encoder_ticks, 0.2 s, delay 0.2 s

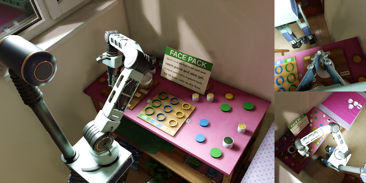R joints 15 49 74 95 -32 83 -116, 371 265 138, -31 -1 -95, -1 100 -1, 12. Torso joints 284. Base. Camera -265 -613 1146, 47 51 -72, 62 -77 -13
2220,2607,2891,3130,1681,2989,734,12,284,0,0,2048

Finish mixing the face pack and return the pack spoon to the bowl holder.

2290,2469,2937,3306,1605,2839,800,8,284,0,0,2048
